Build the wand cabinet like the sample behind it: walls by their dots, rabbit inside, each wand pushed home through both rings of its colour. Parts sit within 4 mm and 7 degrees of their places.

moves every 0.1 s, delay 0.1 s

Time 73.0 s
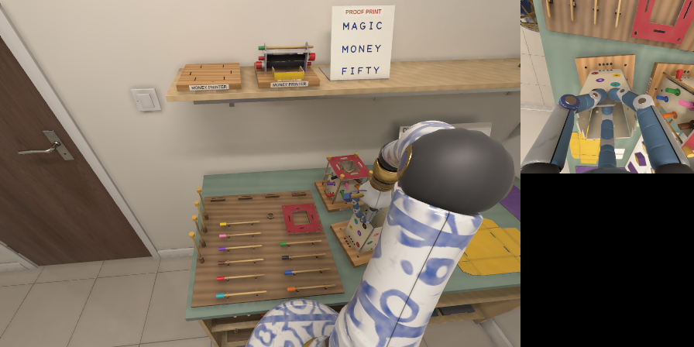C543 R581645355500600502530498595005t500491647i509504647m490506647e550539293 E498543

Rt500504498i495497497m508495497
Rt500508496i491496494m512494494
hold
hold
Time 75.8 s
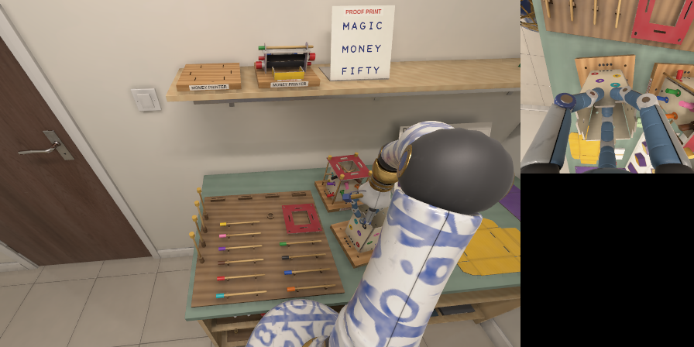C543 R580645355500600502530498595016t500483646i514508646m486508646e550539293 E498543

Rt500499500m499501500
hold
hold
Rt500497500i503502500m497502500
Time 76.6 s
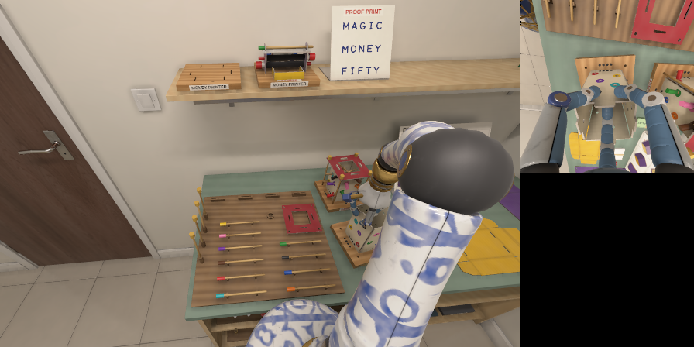C543 R580645355500600502530498595026t500479646i518510646m482511647e550539293 E498543

hold
R500487500
R500475500
R500471500
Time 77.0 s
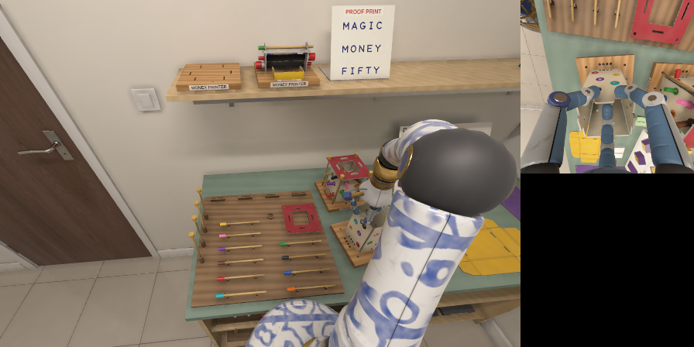C543 R580640355500600502530498595026t500479646i518510646m482511647e549538290 E498543

R500475500499500500500
R500485500
hold
hold
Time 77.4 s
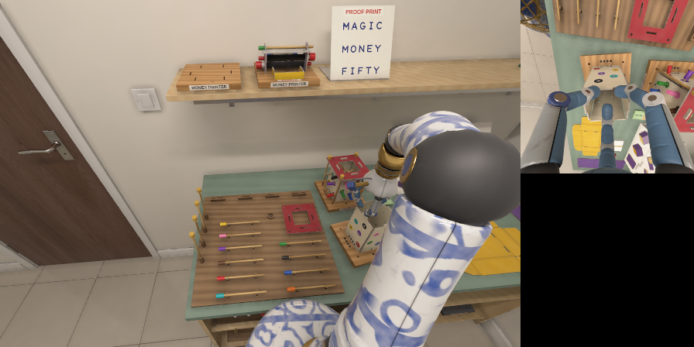C543 R580633355500600501530499595026t500479646i518510646m482511647e548537288 E498543

hold
hold
Rt500492502i506504502m493504502
Rt500466505i529517505m471517505
Rt500441499i555532497m444532497
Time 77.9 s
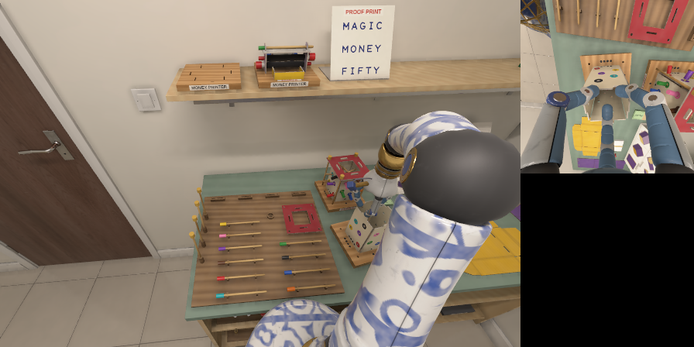C543 R580633355500600501530499595046t500468650i526515649m473516649e548537288 E498543

Rt500431484i562536486m439535486
Rt500448479i551529477m449529476
Rt500469481i529517481
Rt500486490
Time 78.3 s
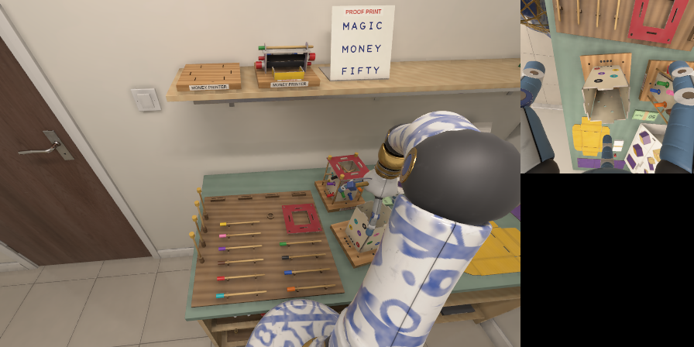C543 R580633355500600501530499595142t500400635i591552633m409552633e548537288 E498543

hold
Rt500494494
hold
Rt500501500i499499500m501499501
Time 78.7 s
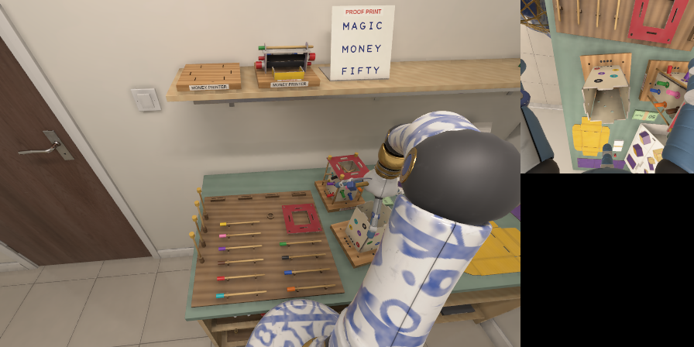C543 R580633355500600501530499595142t500391627i595555629m406554630e548537288 E498543

R493503503500496500500t500507505i494496504m505497503
R482508508500490500500t500510508i495497503
R471514512500481500500t500504503i495497503m505497503
R463519515500473500500t500502501i499500500m501500500
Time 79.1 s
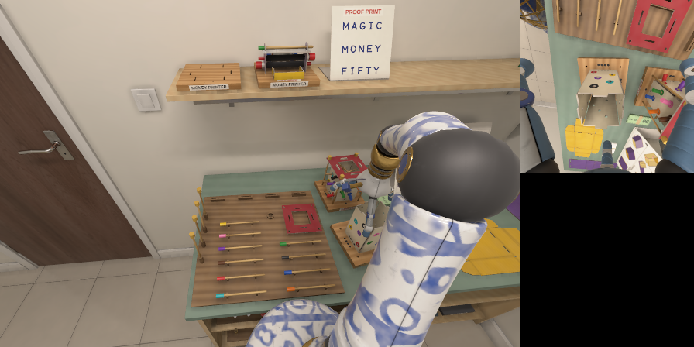C543 R573637358500600501516499599142t500399633i588551634m412551634e547538290 E498543

R459522516500468500500t500503502i495497504m505497504
R460525516500466500500t500503503i498499502m502499502
R463526516500465501500t500501501i496498503m504498503
R466527517500465501500t500501501i500500499m500500499
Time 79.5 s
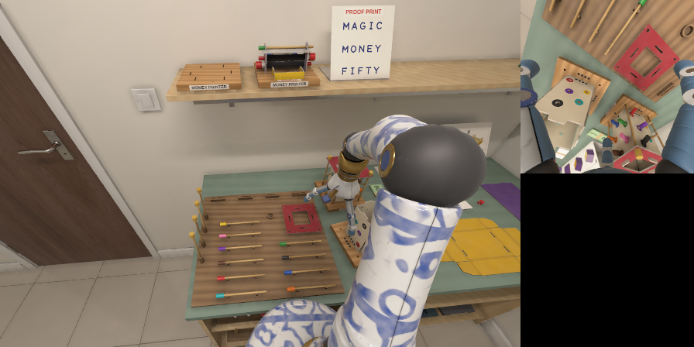C543 R557647365500600500466500594142t500401635i585549636m415549636e545541297 E498543

R468528520501465500500i501500499
R469529523501464500500e504518527
R473529524501466500500i501500500m499501500
R477531523501468501500
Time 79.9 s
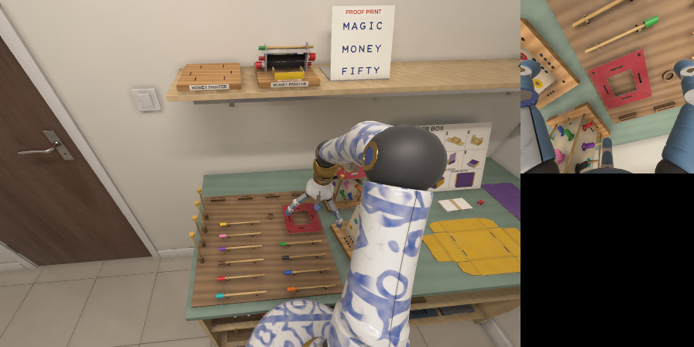C543 R543660375500600501423500564142t500401636i586549635m415549635e546549309 E498543

R483530517500476501500
R492526508500485500500
R498516502501493500500
hold
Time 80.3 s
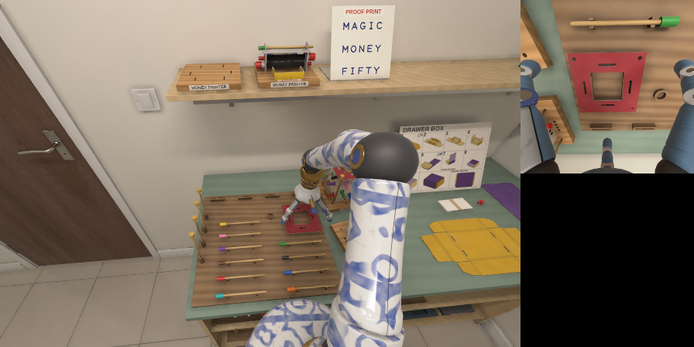C543 R539671379500600500409500542142t500401636i586549636m414550636e547556317 E498543

hold
hold
hold
R500508500t500504503i496498503m503498503
R500517500t500503502m504497503
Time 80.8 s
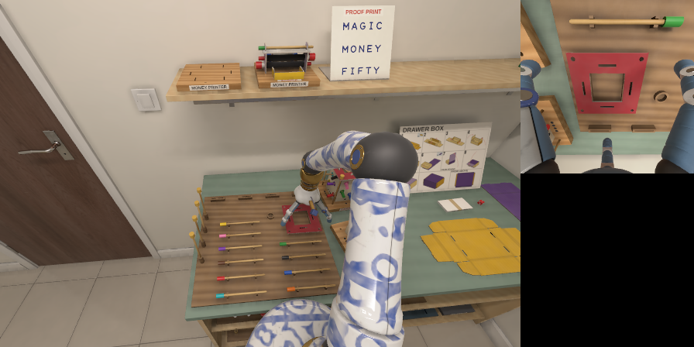C543 R539671379500600501409499542142t500401636i586549636m415550636e547557318 E498543

R500521500t500501501i498499502m502498502
R500520500t500501500i498499501m503498502
R501518499t500504502i494497503m507496504
R501514500t500501500i498499501m502499501
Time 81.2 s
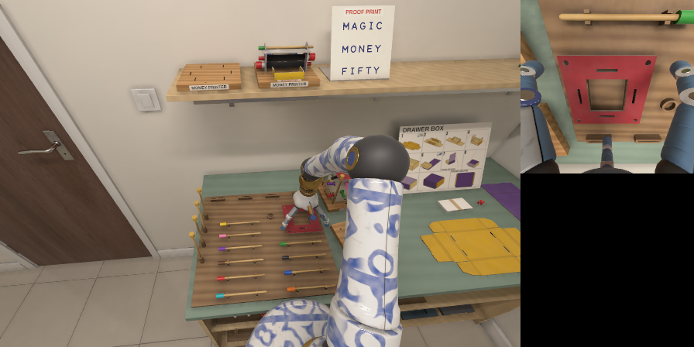C543 R539680379500600501409499542142t500404638i582547638m418547639e547561322 E498543

R500508500t500502502i495497503m504498503
Rt500502502i495497503m504498502
Rt500503502
Rt500501501i503501500m500500501
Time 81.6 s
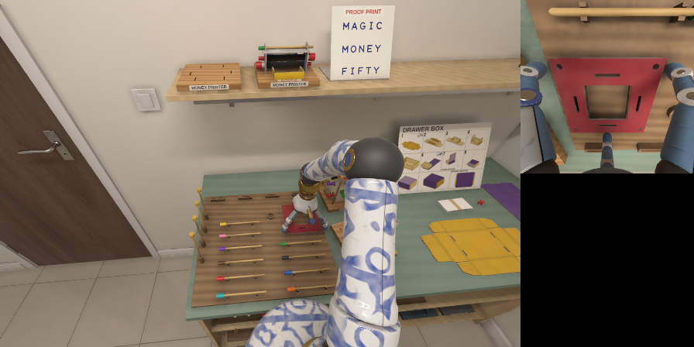C543 R539683379500600501409499542142t500407640i576544642m424544642e547562323 E498543

Rt500505504i499500502m503499503
Rt500510506i494497504m506496504
Rt500512506i490494505m508495504
Rt500502500i497498501m503498501
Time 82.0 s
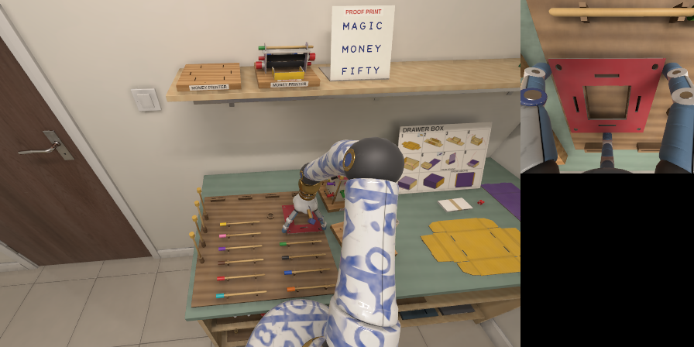C543 R539683379500600501409499542142t500414644i575544644m427542645e547562323 E498543

Rt500503501i493495503m506497503
hold
Rt500506503i492495505m507496504
Ri492495504m507496503
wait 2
R500489500
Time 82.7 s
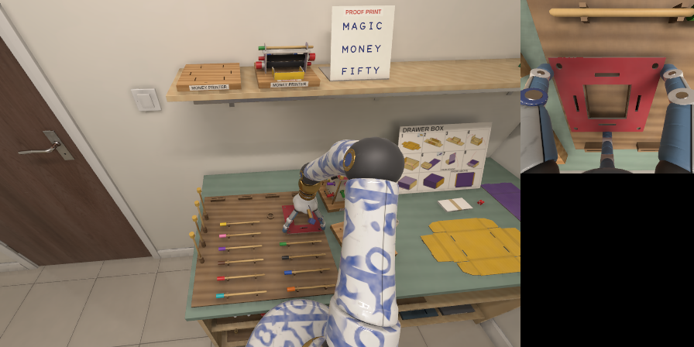C543 R539683379500600501409499542142t500414644i574543645m428541646e547562322 E498543

R501476499
R505461496500499500500
R511449492500498500500
R517442488500497500500
